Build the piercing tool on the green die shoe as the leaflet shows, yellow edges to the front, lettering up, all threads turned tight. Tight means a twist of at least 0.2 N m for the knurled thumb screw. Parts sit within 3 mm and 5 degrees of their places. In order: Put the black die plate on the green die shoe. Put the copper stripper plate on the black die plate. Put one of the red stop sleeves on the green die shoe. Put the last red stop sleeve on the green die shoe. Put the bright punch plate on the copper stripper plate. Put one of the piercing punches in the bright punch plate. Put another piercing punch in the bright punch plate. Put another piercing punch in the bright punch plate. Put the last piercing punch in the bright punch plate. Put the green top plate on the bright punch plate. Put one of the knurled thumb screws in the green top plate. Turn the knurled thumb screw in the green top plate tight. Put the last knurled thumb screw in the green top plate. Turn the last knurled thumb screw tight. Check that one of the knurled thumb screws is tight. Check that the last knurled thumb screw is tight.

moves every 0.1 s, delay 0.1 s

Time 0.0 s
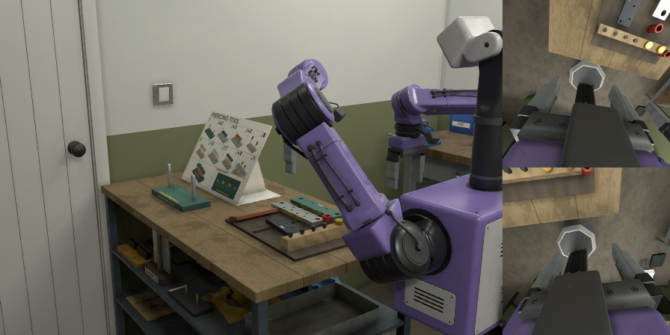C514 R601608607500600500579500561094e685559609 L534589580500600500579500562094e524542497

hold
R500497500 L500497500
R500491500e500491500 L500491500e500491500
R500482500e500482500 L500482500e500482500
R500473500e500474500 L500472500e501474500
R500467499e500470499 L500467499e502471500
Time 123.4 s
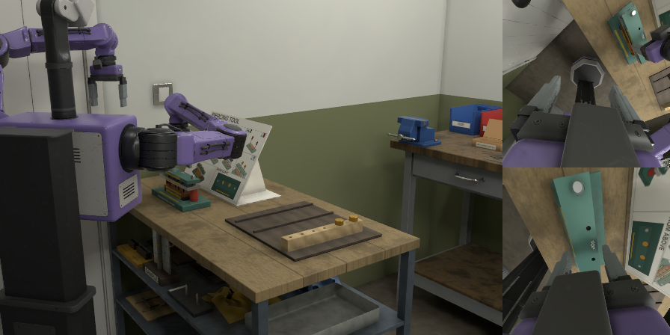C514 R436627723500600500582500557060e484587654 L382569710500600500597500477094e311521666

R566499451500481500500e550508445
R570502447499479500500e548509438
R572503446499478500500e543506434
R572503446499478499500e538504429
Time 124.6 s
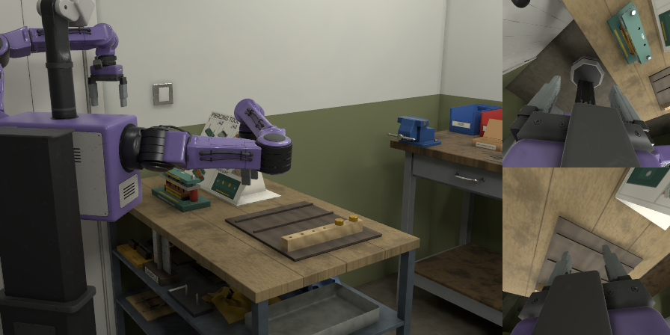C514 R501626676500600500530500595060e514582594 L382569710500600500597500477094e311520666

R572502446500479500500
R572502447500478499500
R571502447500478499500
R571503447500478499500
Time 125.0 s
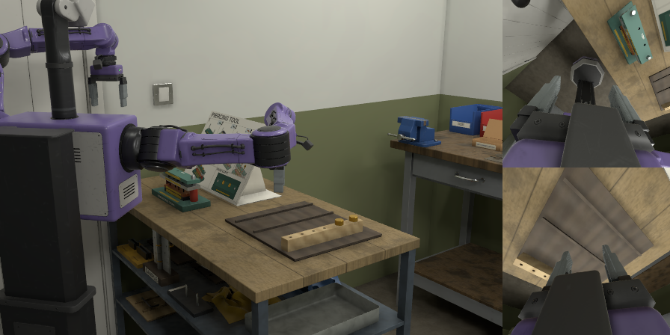C514 R523627660499600500508500600060e511574577 L382569710500600500597500477094e311520666

R571503446500479499500
R571505447500479499500
R567511450500480499500
R559519455500482499500
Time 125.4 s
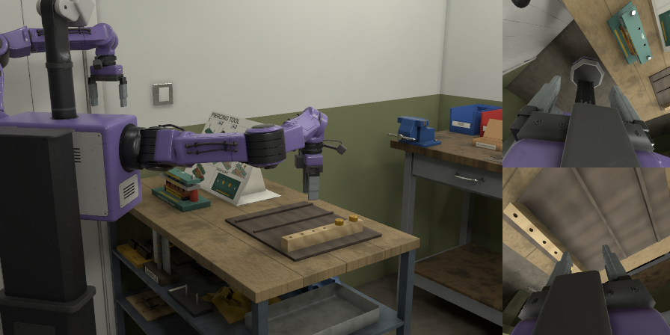C514 R546628644499600501485499599060e508571568 L382569710500600500597500477094e311520666

R543527468499487499500e500502500
R526531480499492499500
R512525491
hold
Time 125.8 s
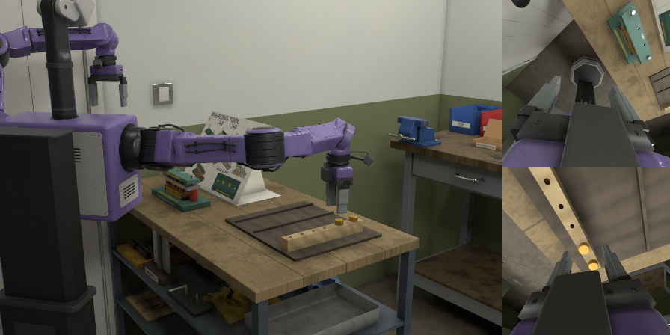C514 R561635632499600500469499595060e508572568 L382569710500600500597500477094e311520666

hold
hold
hold
hold
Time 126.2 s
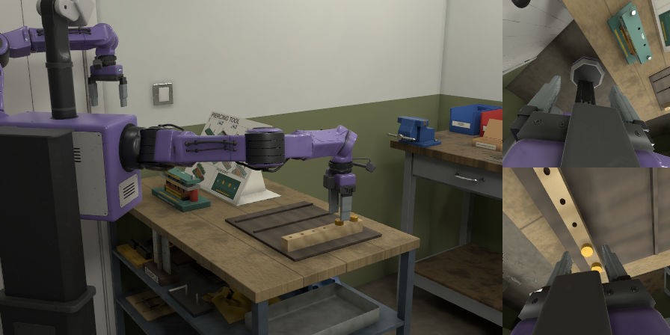C514 R562639631500600500468500595060e508573568 L382569710500600500597500477094e311520666

hold
hold
R500501501
hold
hold
R500500501
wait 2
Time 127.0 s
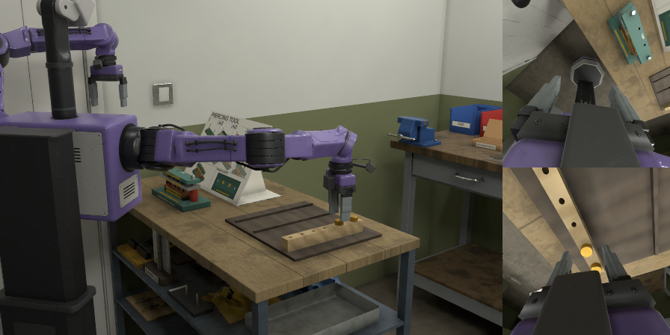C514 R563639631500600500468500595060e508573568 L382569710500600500597500477094e311520666

R500505500500500500477
R501511500
R501515500
R500516501
R500511500
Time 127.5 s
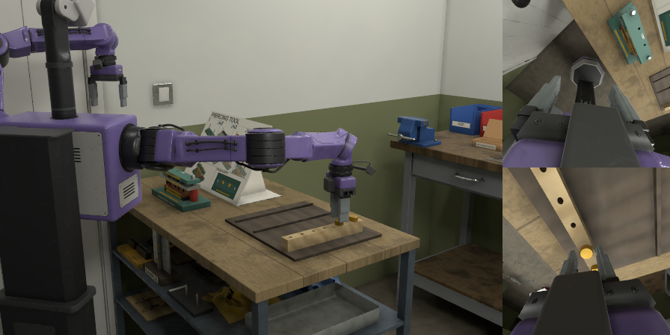C514 R563642631500600500468500595037e508573569 L382569710500600500597500477094e311520666

hold
hold
hold
hold
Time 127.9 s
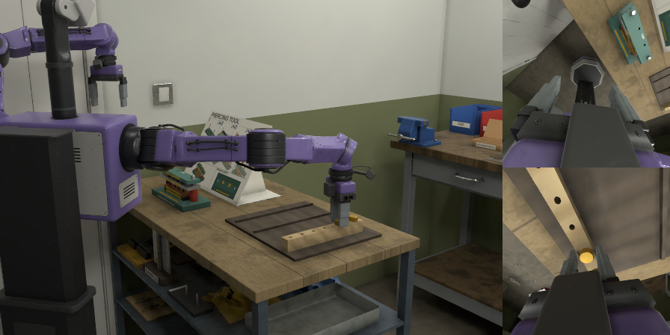C514 R563644631500600500468500595037e509574569 L382569710500600500597500477094e311520666

R500500500500500500463
hold
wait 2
R499494500
R499482500
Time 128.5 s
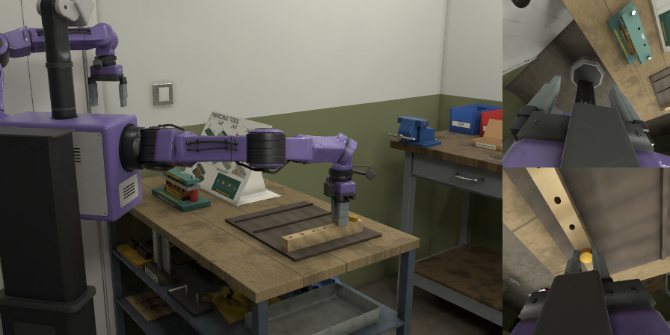C514 R563644631500600500468500595025e509574569 L382569710500600500597500477094e311520666

R499464501
R498444502500499500500
R490433507500494501500
R479431515500488501500
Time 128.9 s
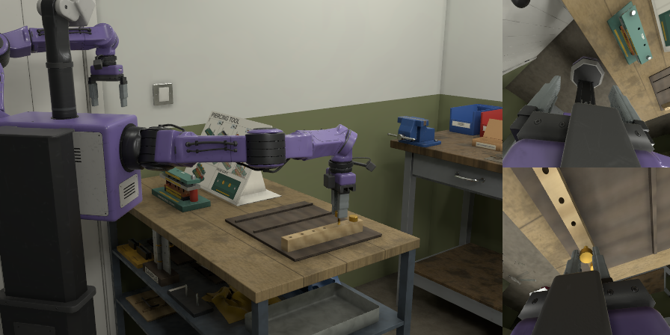C514 R563636632500600500468500595025e508573568 L382569710500600500597500477094e311520666

R465442525500480500500
R454461534500473500500e501497504
R445478540500469500500
R441490543499466501500
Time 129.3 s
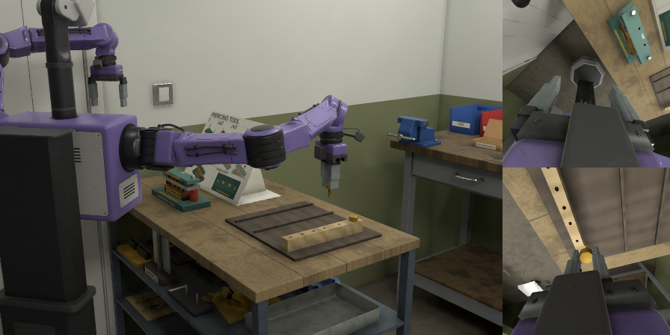C514 R554617638500600501452500588025e508572568 L382569710500600500597500477094e311520666

R439496544499465501500
R438499544500465501500
R438500544500465500500
R438500545501465500500
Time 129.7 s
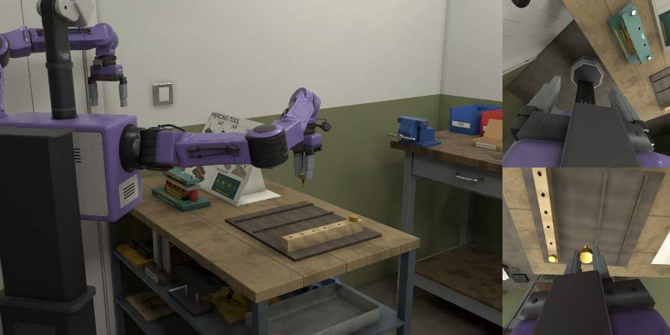C514 R536615651500600500424500564025e510573573 L382569710500600500597500477094e311521666

R438499544500465500500
R438499545500466501500
R439499544500466501500
R439500544500466500500
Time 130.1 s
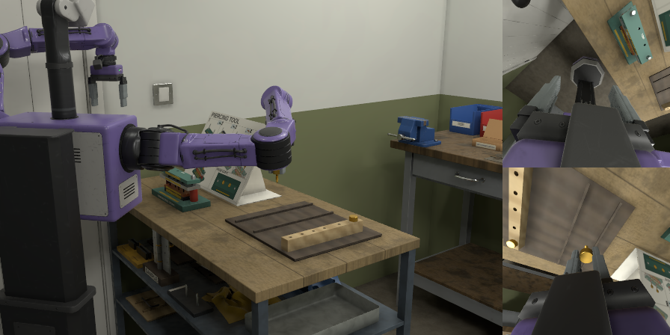C514 R517615665500600500405500532025e513577583 L382569710500600500597500477094e311521666

R439500544501465500500
R439500544501465500500
R439499544501465500500
R438499544500466500500
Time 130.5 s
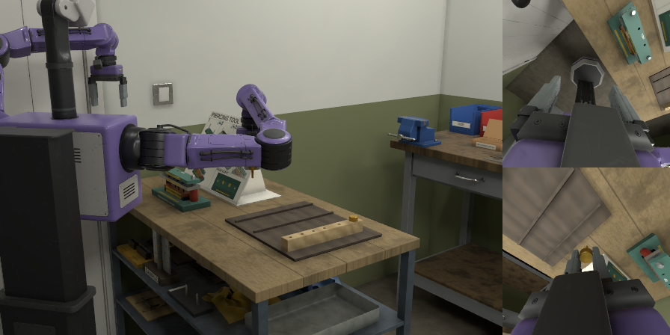C514 R498615679500600500400500495025e514581599 L382569710500600500597500477094e311521666

R438499544500466500500e485512564
R439499544500466500500e480511565
R439500544501465501500
R439500544501465501500
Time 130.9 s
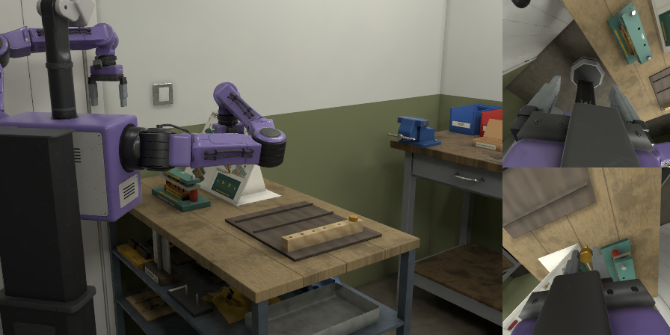C514 R479614693500600499409500459025e510584619 L382569710500600500597500477094e311520666

R439499544501465500500
R438499544501466500500
R440501543501467500500
R444504541501469500500
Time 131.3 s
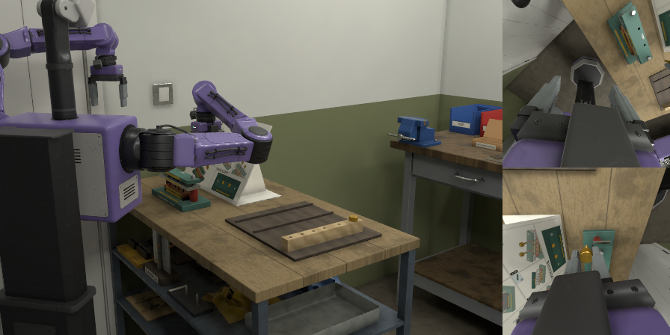C514 R460614706500600499431500428025e500586638 L382569710500600500597500477094e311521666

R454510533501474500500
R469518522501482500500
R483520512
R493516505
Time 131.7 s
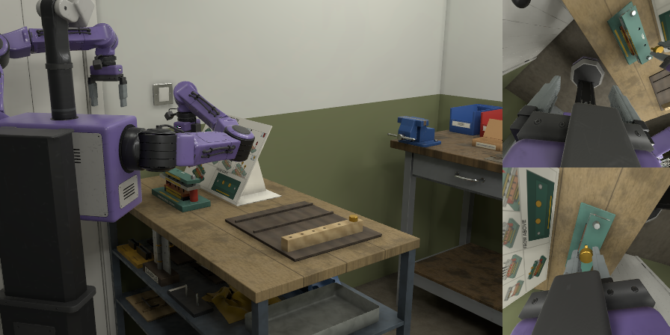C514 R444617718500600500455500411025e488589651 L382569711500600500597500477094e311521666

R498508502500498501500
hold
hold
R500500500500500500500
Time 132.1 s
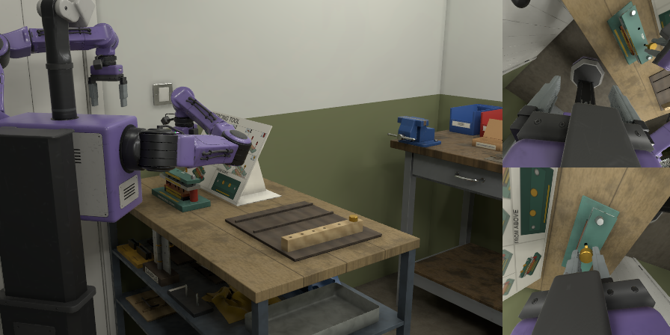C514 R442621719500600500459500409025e486592652 L382569710500600500597500477094e311521666

hold
R501503500
R501507500
R500512500501500499500
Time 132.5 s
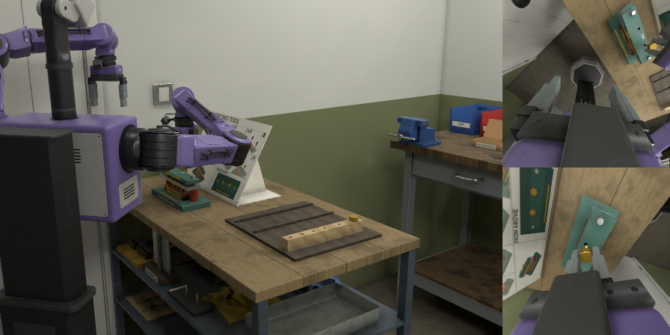C514 R442621719500600500459500409025e486592652 L382569710500600500597500477094e311521666

R500516500
R500518500
R500519500
R500516500e498514497
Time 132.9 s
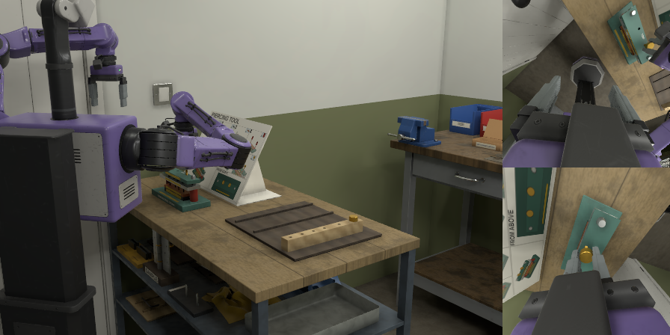C514 R442625719500600501459501409025e486595651 L382569710500600500597500477094e311521666

R500511500
hold
hold
hold
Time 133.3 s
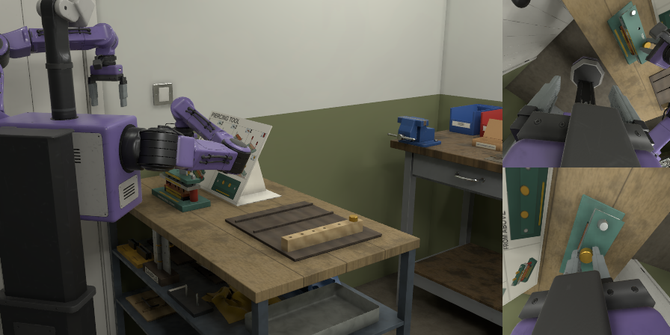C514 R442629719500600501459501409025e486598651 L382569710500600500597500477094e311521666

hold
R500501501500525500500
R500502501500550500500e505488499
R501502501500571500500
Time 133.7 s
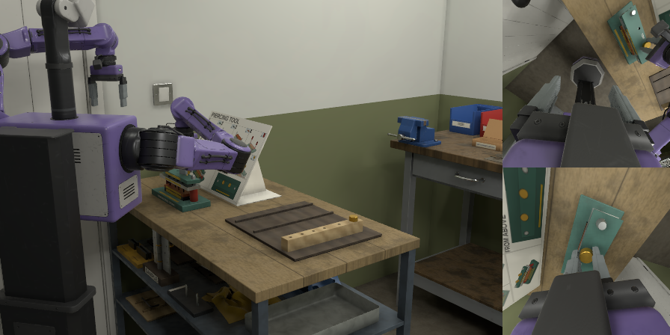C514 R442629719500600501449501414025e486598651 L382569710500600500597500477094e311521666

R501502501500579500500e507481499
R501502501500581500500
R501502500500582500500e506480499
R501502500500583500500
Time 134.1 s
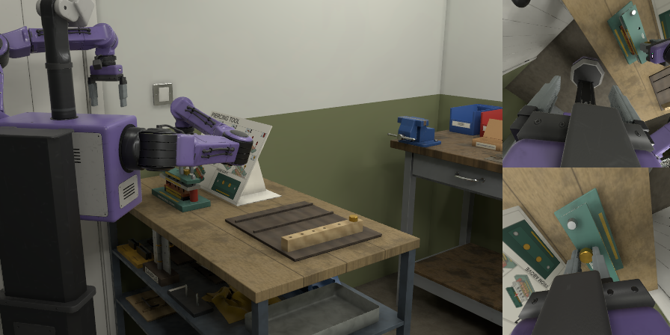C514 R442629719500600500402501479025e488591651 L382569710500600500597500477094e311521666

R501502500500583500500e504482499
R500502500500583500500
R500502500500583500500e502482500
R500502500500583500500
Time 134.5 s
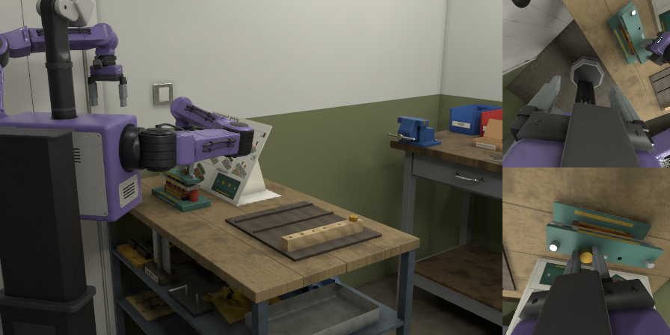C514 R442629719501600500423500563025e489585650 L382569710500600500597500477094e311520666

R500502500500583501500e502483499
R500502500500583501500
R500502500500582501500e501483499
R500502500500582500500
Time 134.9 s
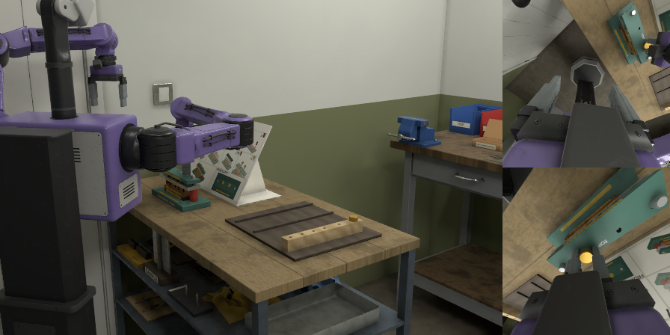C514 R443629719500600500501500600025e490579650 L382569710500600500597500477094e311520666

R500502500500582500500e501482497
R499502500500583500500
R499502500500583501500e499481498
R499502500500583501500e498480498
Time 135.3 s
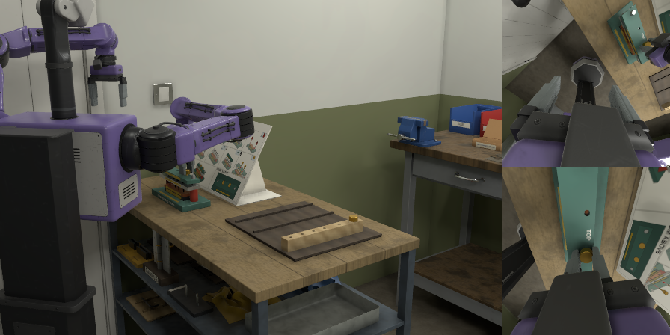C514 R442629719500600500578500562025e490573650 L382569710500600500597500477094e311520666

R499502500500583501500e497482499
R499502500500583500500
R499502500500583500500e495480499
R499502501500582501500
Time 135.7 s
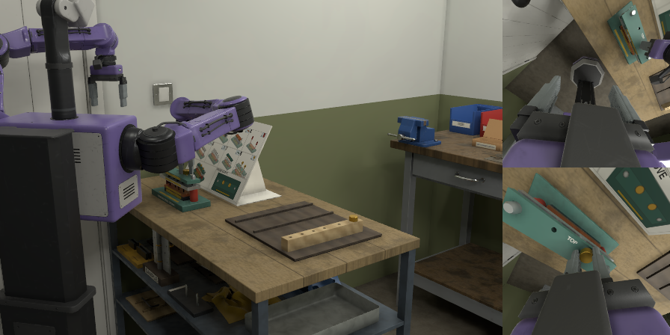C514 R442629719500600500599500489025e489566649 L382569710500600500597500477094e311521666

R499502501500578501500e494481499
R499502501500558501500
hold
hold
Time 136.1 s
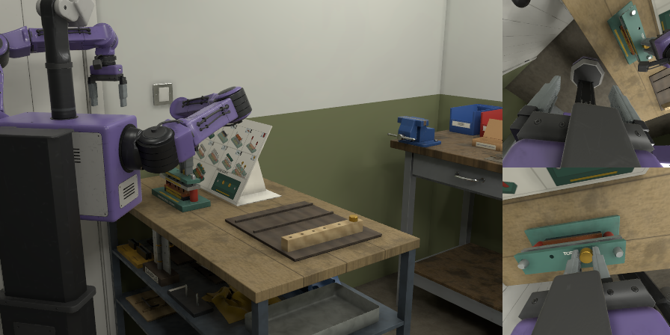C514 R442629719500600500555500416025e487560649 L382568710500600500597500477094e311521666

R500501500500505500500
hold
hold
hold
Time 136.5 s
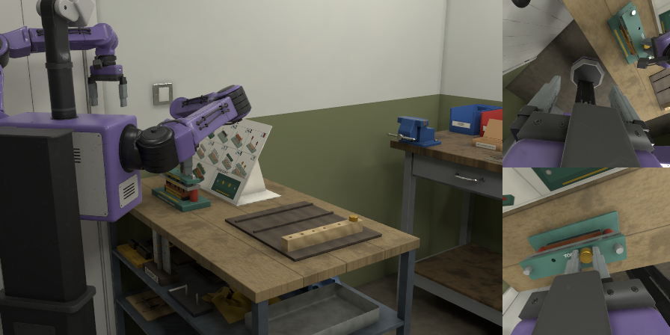C514 R442630719500600500548500412025e486559649 L382569710500600500597500477094e311521666

R500501500500476500510e504509500
R500501500500453500508
R500500500500433500500e507520501
R500500500500426500500
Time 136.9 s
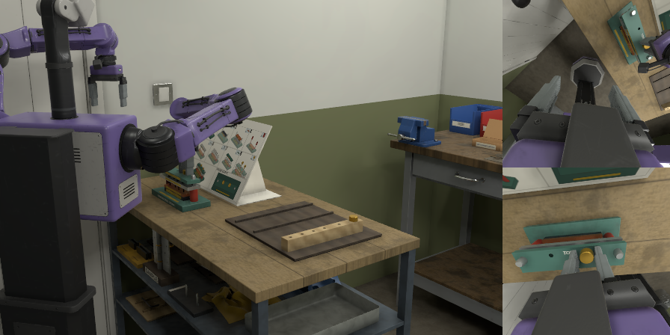C514 R442630719500600500570500428033e487560649 L382569710500600500597500477094e311521666

R500499500500423500500e506523501
R500499500500422500500
R500499500500422500500
R501499500500422500500e503519501
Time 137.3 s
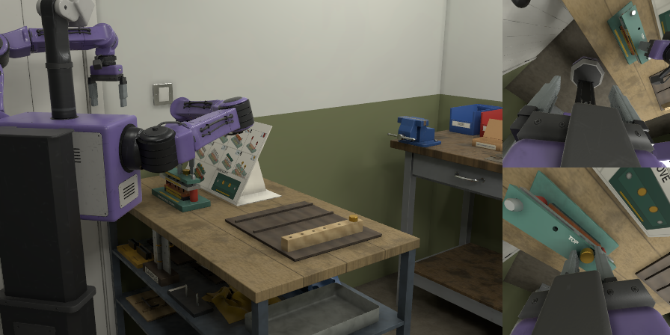C514 R442630719499600500600501503033e489567649 L382569710500600500597500477094e311521666

R501500500500422500500
R500500500500422500500e502521501
R500500500501422500500
R500500500501422500500e502521500
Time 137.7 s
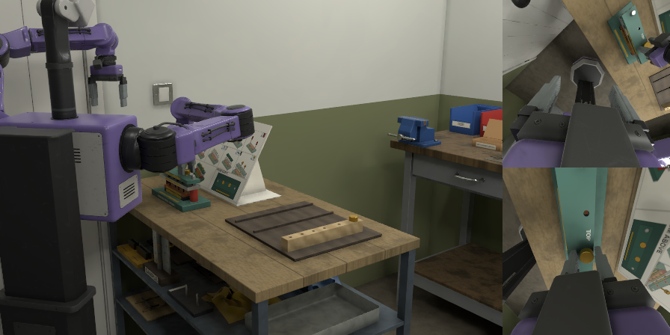C514 R442629719499600499572501569033e490572650 L382569710500600500597500477094e311521666

R500500500501422499500
R500500500500422499500e499520501 Le500500501
R500500500500423499500
R500500500500423500500e499521500
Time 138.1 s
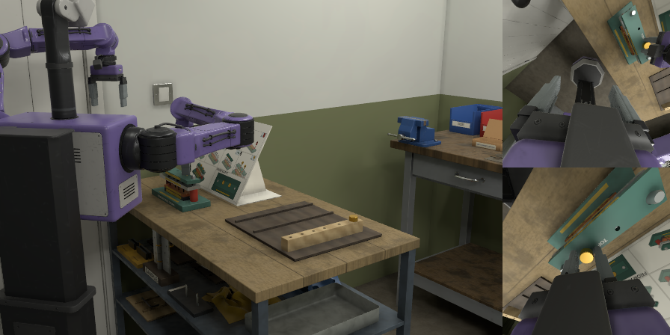C514 R442629719500600500486500599033e490578650 L382569710500600500597500477094e311521666

R500500500500422500500
R500500500500422500500e498520500
R500500500501422500500
R500500500500422500500e496520501
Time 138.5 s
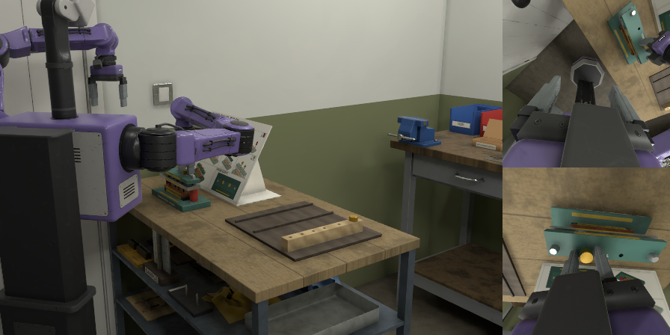C514 R442629719500600500423500564033e490584650 L382569710500600500597500477094e311521666

R500500500500422500500
R500500500500422500500e494522501
R501501500500422500500
R501501500500422500500e493523500
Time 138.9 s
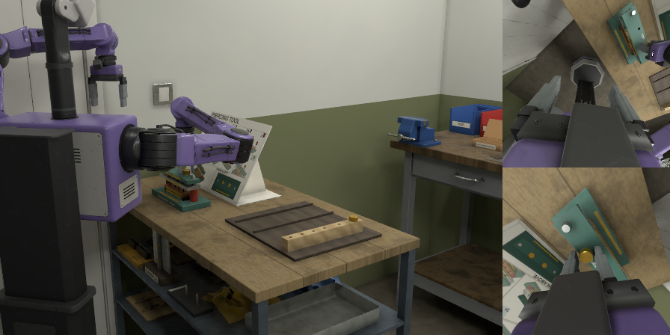C514 R442629719500600500403500475033e488590651 L382569710500600500597500477094e311521666

R500500500501422500500
R500500500500426500500e491521501
R500500500500446500500
R500501500500468500500
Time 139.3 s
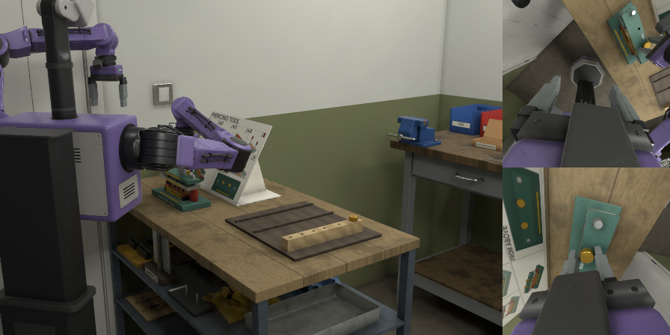C514 R442629719500600500445500417033e486597651 L382569710500600500597500477094e311521666

hold
hold
hold
hold
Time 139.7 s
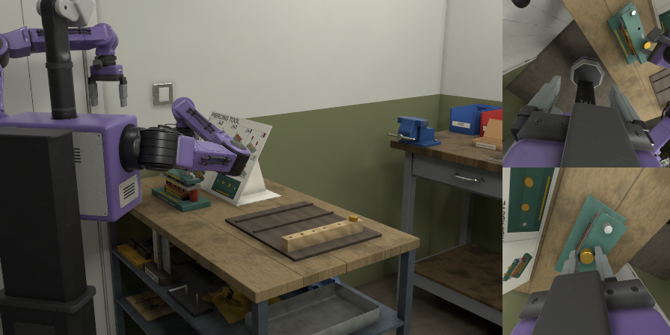C514 R442630719500600500470500405033e485599651 L382569710500600500597500477094e311521666

R500499500500524500467
R500499500500547500500e506488499
R500499500500567500500
R500500500500575500500e508480499
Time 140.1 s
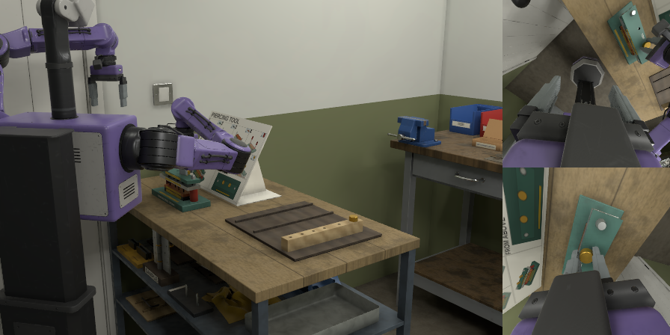C514 R442630719500600500446500416025e486598651 L382569710500600500597500477094e311521666

R500500500500577500500
R500500500500578500500e506481499
R500500500500578500500
R500500500500578500500e505483498
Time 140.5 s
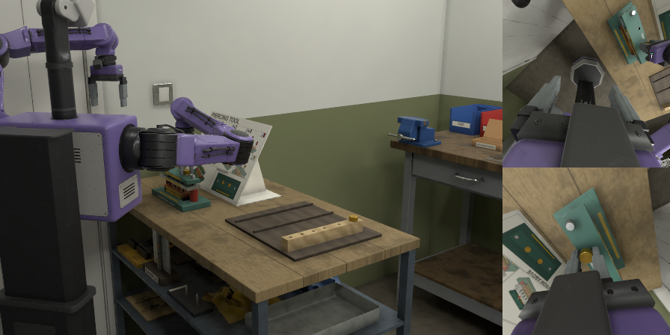C514 R442630719500600500401500483025e488591651 L382569710500600500597500477094e311521666

R500500500500578501500
R500500500500578501500e503482500
R500500500500578501500
R500500500500578500500e503483498
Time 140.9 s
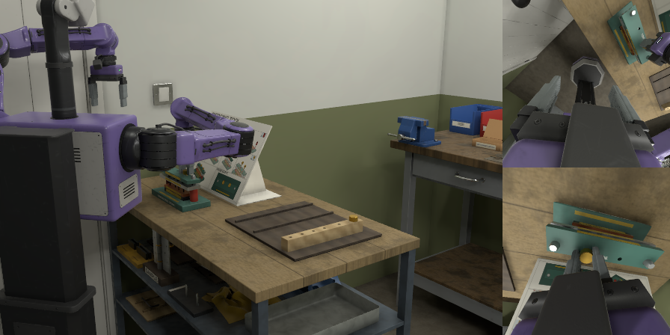C514 R442630719500600500416500554025e489585650 L382569710500600500597500477094e311520666

R500500500500578500500
R500500500500578500500e501484499
R500500500500578500500
R500500500500578500500e500481499
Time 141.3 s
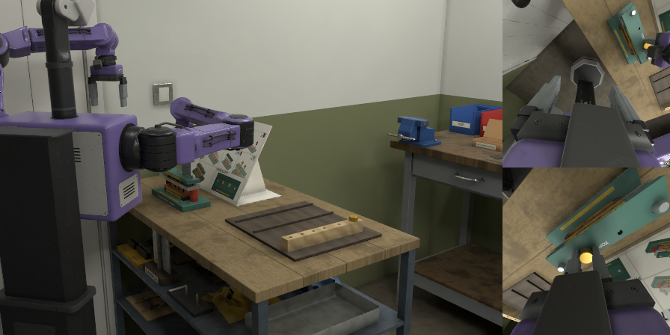C514 R442630719500600500484500599025e490579650 L382569710500600500597500477094e311520666

R500500500501578500500
R500500500501578500500e500482498
R500500500500578500500
R500500500500578500500e498483499
